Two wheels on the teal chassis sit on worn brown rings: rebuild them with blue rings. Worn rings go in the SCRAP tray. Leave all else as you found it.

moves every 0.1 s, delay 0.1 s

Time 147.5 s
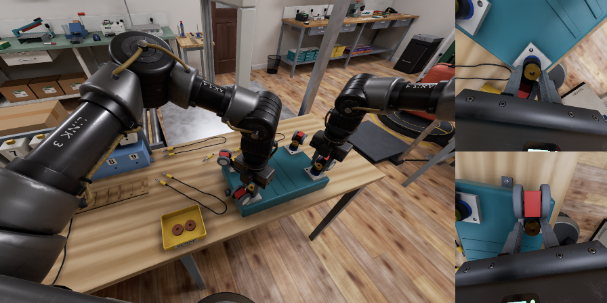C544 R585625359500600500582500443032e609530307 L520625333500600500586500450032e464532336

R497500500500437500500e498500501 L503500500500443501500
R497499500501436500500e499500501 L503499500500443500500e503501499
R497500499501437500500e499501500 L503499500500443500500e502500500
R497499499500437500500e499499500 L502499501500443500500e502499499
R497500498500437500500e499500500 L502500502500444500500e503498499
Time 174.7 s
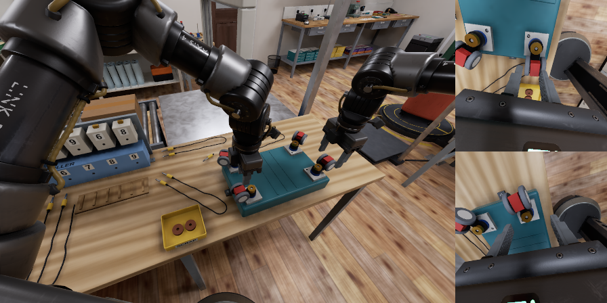C544 R590607352500600501528501404069e619520297 L509606334500600500524500403031e453501325

R526492457e534487465 L443494499
R525494457 L443495499
R522494463 L450495498
R517494472 L462494499e461501497
R511496483 L476496499e474504500
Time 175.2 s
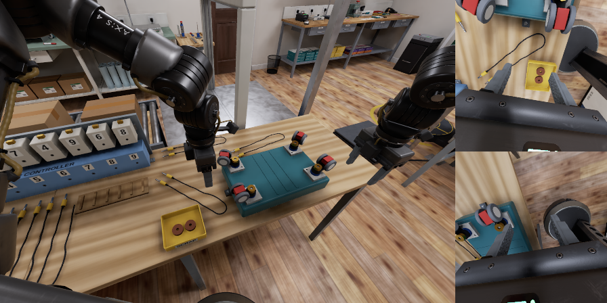C544 R601603332500600501528501404069e634516281 L482603333501600500524500403069e428498324

Le487504501
L497500501
hold
hold
hold
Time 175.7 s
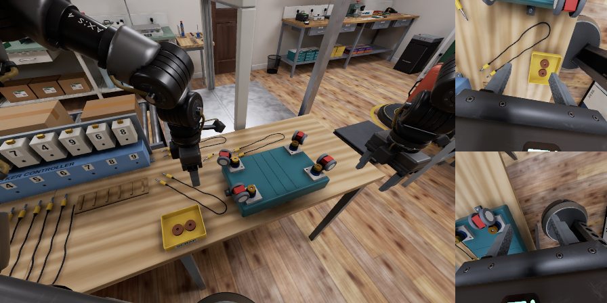C544 R603603329500600500528500404069e635516279 L477602333500600500524500403069e425499324

hold
hold
L501499500
hold
hold
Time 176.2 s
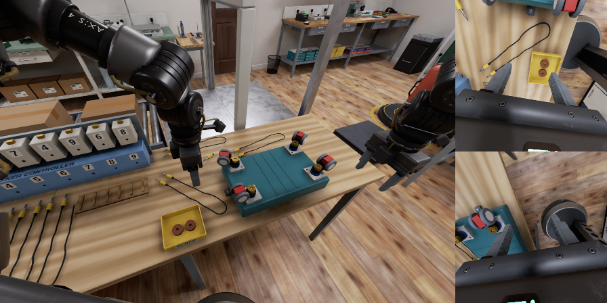C544 R603603329500600500528500404069e635516279 L478602333500600500524500403069e425499324

L500500500
hold
hold
hold
hold
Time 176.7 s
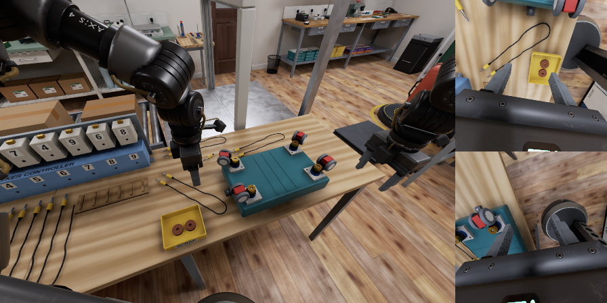C544 R603603329500600500528500404069e635516279 L478602333500600500524500403069e425499324

hold
hold
hold
hold
hold
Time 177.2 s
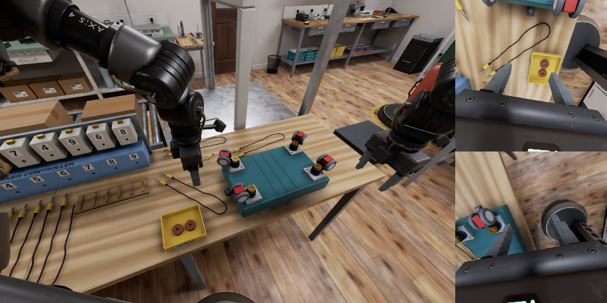C544 R603603329500600500528500404069e635516279 L478602333500600500524500403069e425499325

done
